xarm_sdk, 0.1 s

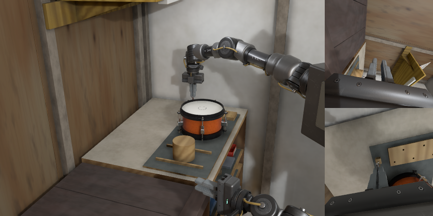R 237 -897 119, 0 1 -100, -74 67 1, 4. L 618 -36 189, 51 -86 -2, 1 -1 100, 14. Camera 1016 764 821, -31 -87 -39, -94 35 -3
right.set_servo_cartesian([237.4, -896.6, 119.4, 179.6, 0.1, -132.3])
right.set_gripper_position(29)
left.set_servo_cartesian([618.2, -36.0, 189.2, 91.0, 0.1, 30.4])
left.set_gripper_position(105)

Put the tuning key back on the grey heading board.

right.set_servo_cartesian([237.5, -896.5, 114.9, 179.8, 0.1, -132.3])
right.set_gripper_position(2)
left.set_servo_cartesian([618.1, -35.7, 189.4, 90.9, 0.1, 30.4])
